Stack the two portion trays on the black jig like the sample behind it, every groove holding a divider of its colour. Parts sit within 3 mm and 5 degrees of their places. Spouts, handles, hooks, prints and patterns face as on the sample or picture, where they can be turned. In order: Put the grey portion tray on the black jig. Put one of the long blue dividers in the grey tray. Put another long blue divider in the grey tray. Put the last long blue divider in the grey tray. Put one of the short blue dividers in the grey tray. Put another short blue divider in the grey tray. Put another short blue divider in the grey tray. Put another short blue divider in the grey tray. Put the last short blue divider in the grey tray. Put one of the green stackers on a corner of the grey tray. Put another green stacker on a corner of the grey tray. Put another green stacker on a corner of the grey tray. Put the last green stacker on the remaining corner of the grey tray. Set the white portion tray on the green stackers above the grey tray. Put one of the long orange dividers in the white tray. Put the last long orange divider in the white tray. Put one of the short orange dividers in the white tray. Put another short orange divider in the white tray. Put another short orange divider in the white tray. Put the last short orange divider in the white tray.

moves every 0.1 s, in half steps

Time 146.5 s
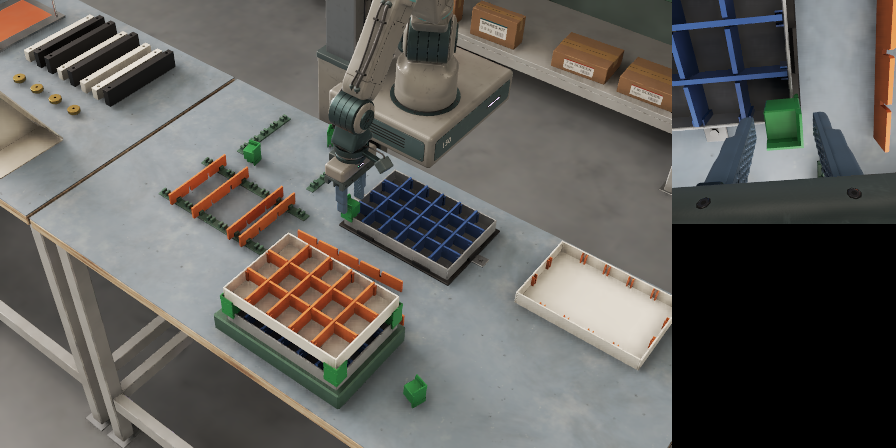C545 R501823592501600500438500422045e534698639

R489444512
R475456527500498500500
R456476545500496500500
R440492559500494500500
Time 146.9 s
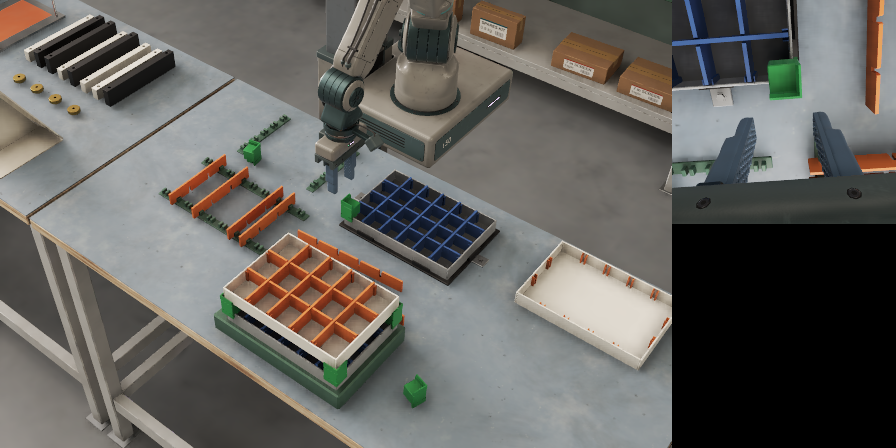C545 R495815598501600499439500421045e534694647

R429502572502494501500
R425504576502494501500
R422502577502494501500
R422502577500494500500
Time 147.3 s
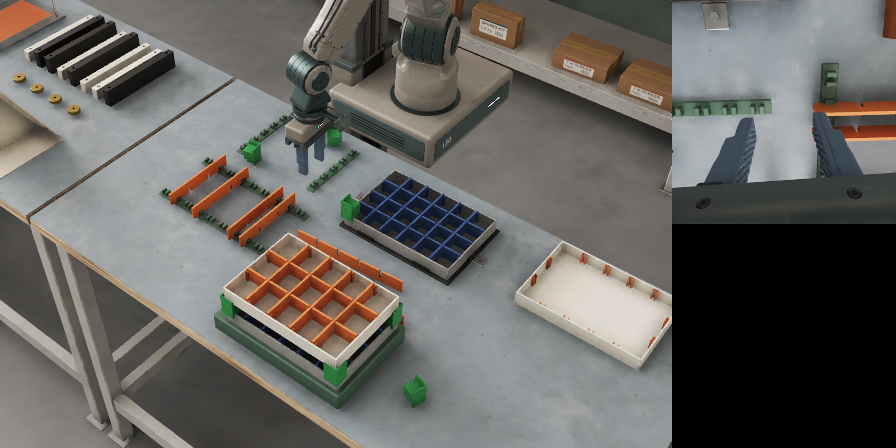C545 R479815614500600500443500418045e528694651

R421504579500494500500
R421504579502494501500
R422502577502494501500
R425502576502492501500e461510505
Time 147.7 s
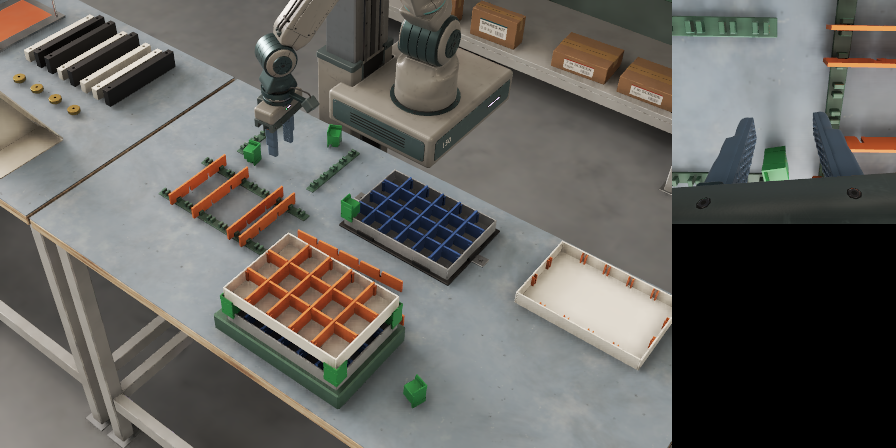C545 R462816629501600500447500415045e520695654

R427504575500494500500e460512504
R430504570500494500500
R443512558502496501500
R456520542502496501500
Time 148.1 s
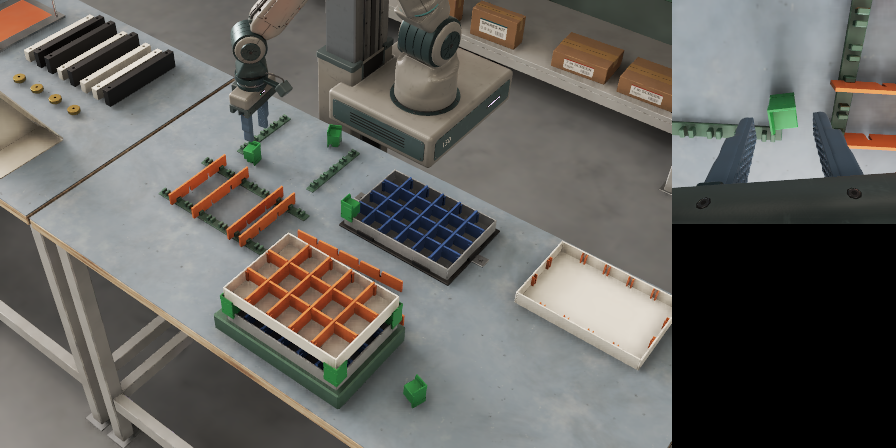C545 R449818643501600500450501413045e511697655

R476528524
R488528510
R499520502
R500510500
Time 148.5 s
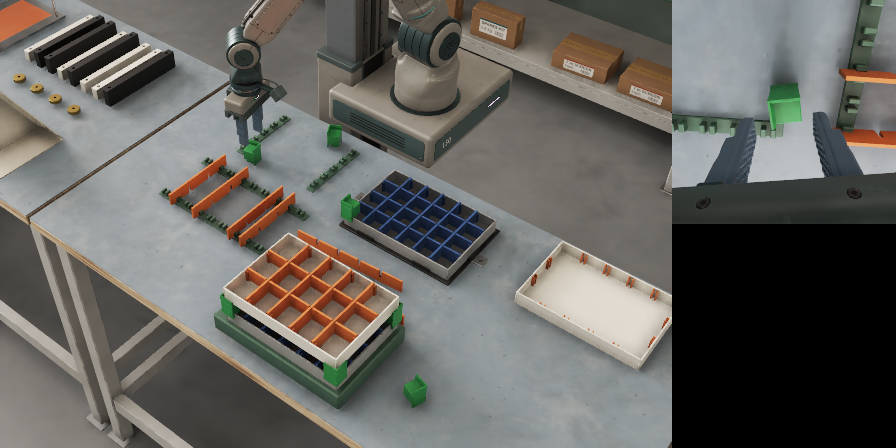C545 R446823644501600501451501413045e506700654

hold
hold
hold
R501506498
R500516500500498500500
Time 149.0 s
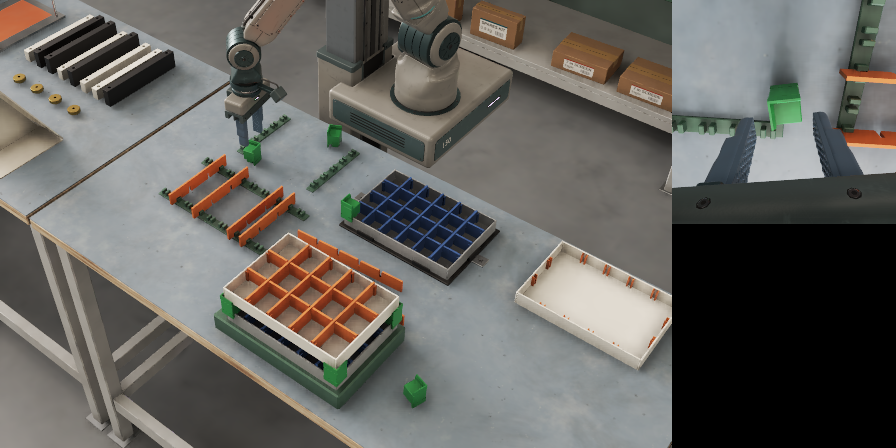C545 R446823645500600501451501413045e506701653

R500526500
R498534499
R498538499
R500538500
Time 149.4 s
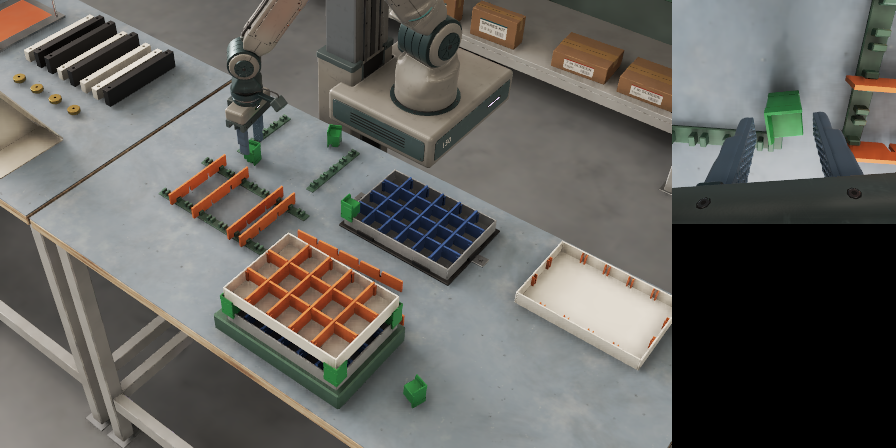C545 R446830644501600501452501413045e501704651

R500530500
R500520500
R500510500
hold
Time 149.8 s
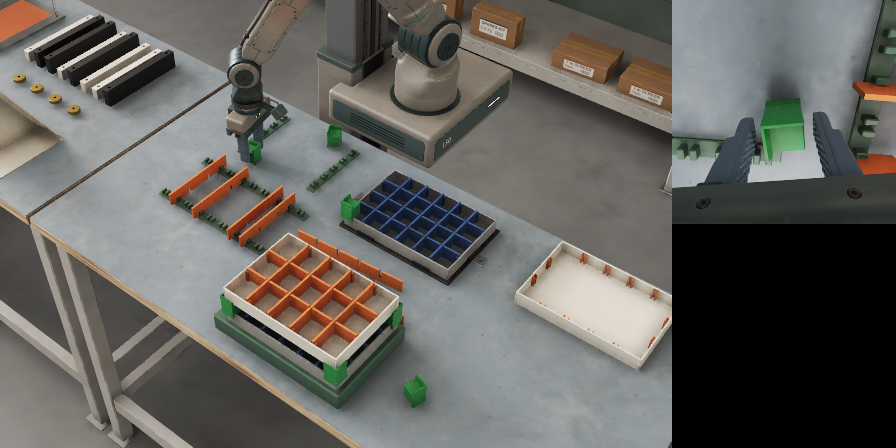C545 R446835644501600501452501413045e498706650

hold
R500500500499498502460
R500500500499498502460
R500500500500500500469
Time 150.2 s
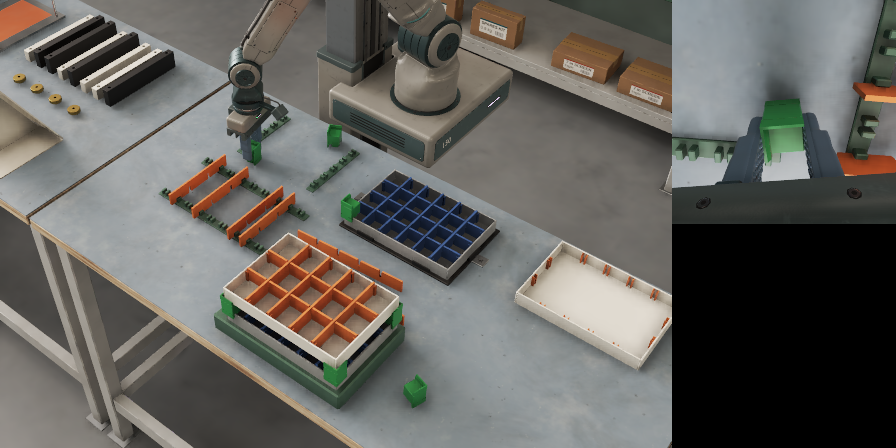C545 R446835644500600500452500412028e498706651

hold
hold
hold
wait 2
R500488500
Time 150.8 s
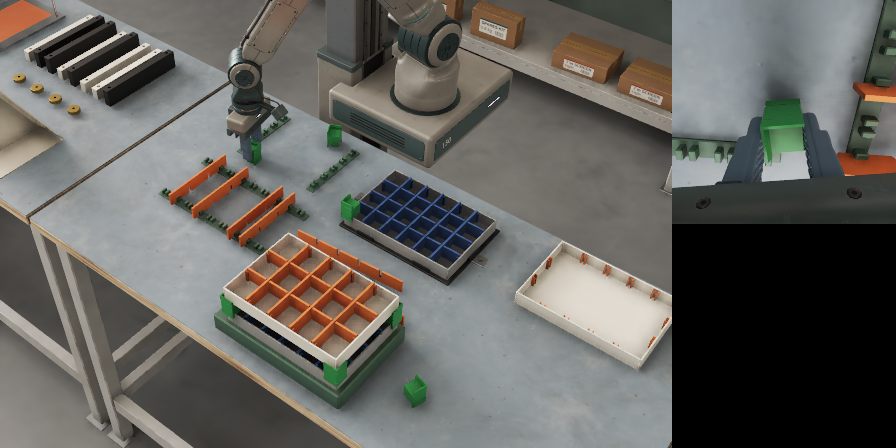C545 R446835644500600500452500412028e498706651

R502476501
R505456498
R513440493
R531438484500502500500
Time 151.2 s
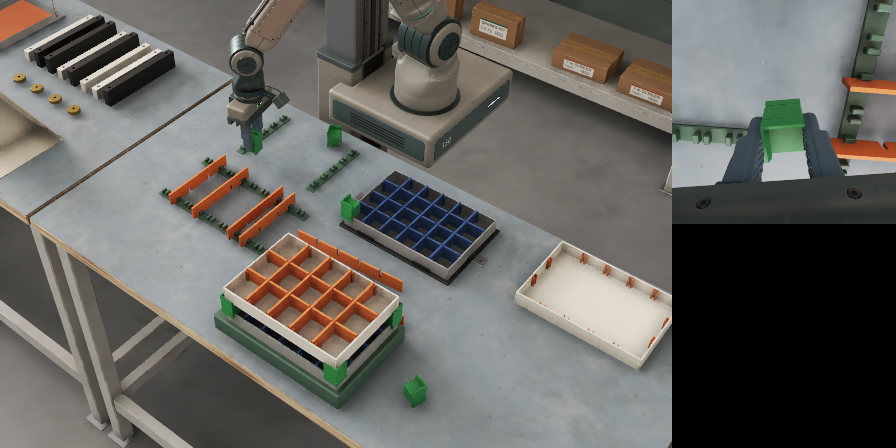C545 R448825643500600500452500412028e504701653

R553450476
R577470463500502500500
R591486455500504500500
R600494450
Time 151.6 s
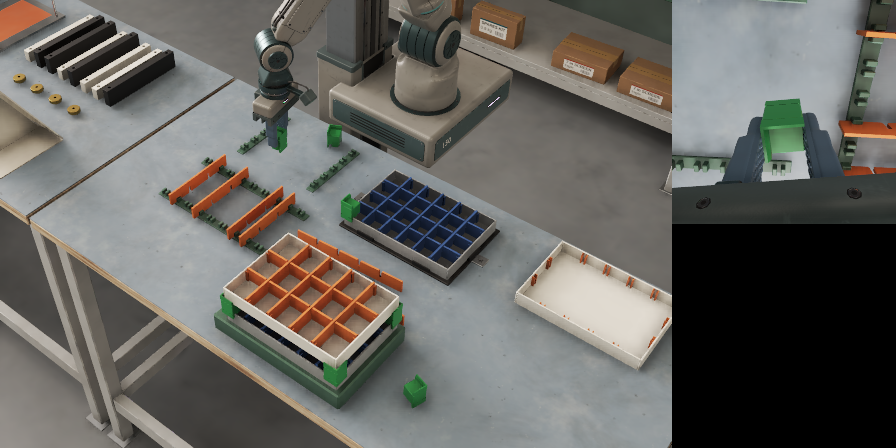C545 R464819636499600500450500414028e518695656

R603496449501504498500
R603496449499504497500
R602496451498504499500
R602496451498504499500
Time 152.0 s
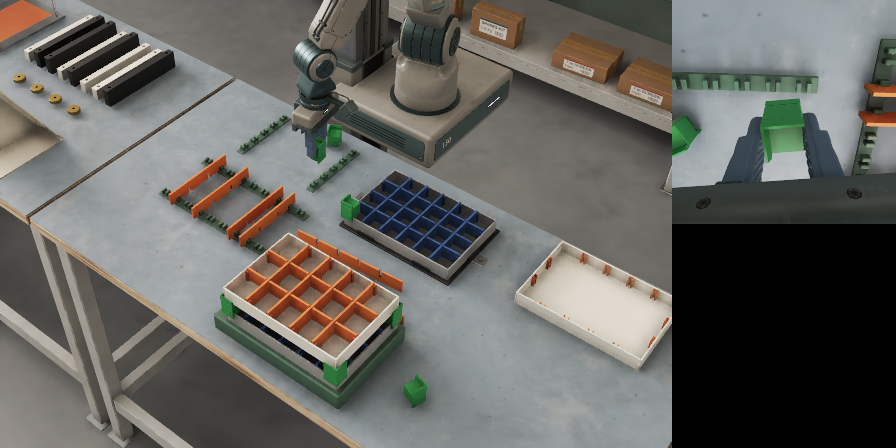C545 R485818626500600500447500415028e529691658

R602498451500504500500
R600498450501504498500
R600496450501504498500
R602496451498504499500
